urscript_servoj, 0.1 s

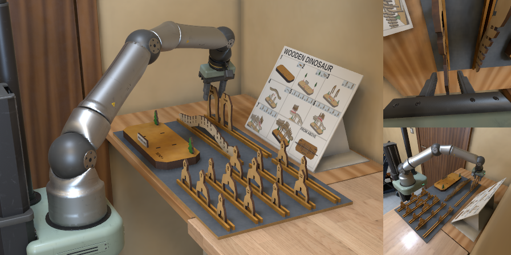R joints -37 53 -17 51 33 70 108, 632 414 104, 0 35 -94, -100 1 0, 44. Torso joints 514. Base. Camera -283 -1441 750, 38 86 -34, 91 -42 -3
servoj([-0.6426, 0.9180, -0.2904, 0.8980, 0.5790, 1.2252, 1.8910])
rq_move(152)
set_torso([0.514])
set_base([0.000, 0.000, 0.0000])

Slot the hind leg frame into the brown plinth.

rq_move(245)
